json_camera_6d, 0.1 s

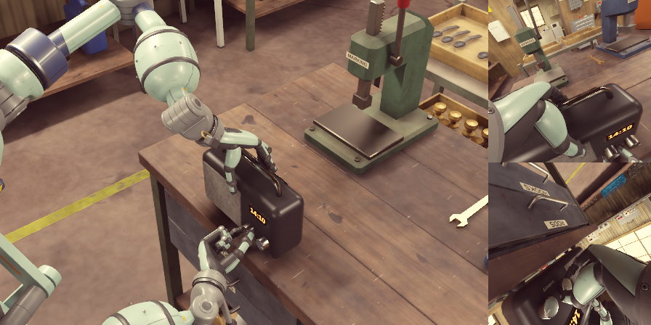R -1 146 1215, 70 -62 35, -59 -23 77, 11, tips 16 28 124, 20 63 125, 7 45 62, -10 43 56. L 13 33 1216, 19 85 50, -79 43 -44, 84, tips 16 -2 124, 21 -105 125, 4 -97 126, -13 -97 122. Camera 1775, 0 -76 -65
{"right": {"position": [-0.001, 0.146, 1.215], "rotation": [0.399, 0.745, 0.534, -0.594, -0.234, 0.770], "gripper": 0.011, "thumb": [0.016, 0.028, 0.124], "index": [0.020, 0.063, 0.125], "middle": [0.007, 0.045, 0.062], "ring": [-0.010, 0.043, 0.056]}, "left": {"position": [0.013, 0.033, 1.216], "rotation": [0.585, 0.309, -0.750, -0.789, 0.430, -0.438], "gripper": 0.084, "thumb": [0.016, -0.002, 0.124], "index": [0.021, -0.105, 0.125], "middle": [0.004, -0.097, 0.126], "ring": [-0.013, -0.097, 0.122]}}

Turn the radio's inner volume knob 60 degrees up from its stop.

{"right": {"position": [-0.002, 0.145, 1.215], "rotation": [0.401, 0.748, 0.528, -0.593, -0.227, 0.772], "gripper": 0.011, "thumb": [0.015, 0.029, 0.124], "index": [0.017, 0.064, 0.125], "middle": [0.007, 0.045, 0.062], "ring": [-0.010, 0.042, 0.056]}, "left": {"position": [0.010, 0.036, 1.220], "rotation": [0.587, 0.312, -0.747, -0.790, 0.425, -0.442], "gripper": 0.069, "thumb": [0.016, -0.040, 0.120], "index": [0.020, -0.090, 0.129], "middle": [0.005, -0.082, 0.125], "ring": [-0.012, -0.091, 0.122]}}
